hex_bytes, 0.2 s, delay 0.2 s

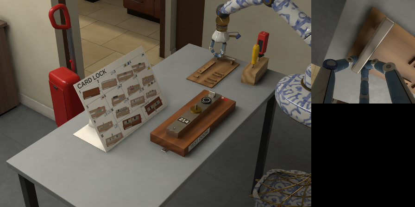R 346 1109 2093, 0 100 0, -59 0 -81, 13, tips 0 -22 146, 5 8 142, -7 9 141. Base. Camera 1151, 0 56 83, 100 0 0

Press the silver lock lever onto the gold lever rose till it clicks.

7FE7FF791800800800E05800800800800800800800800800800800800
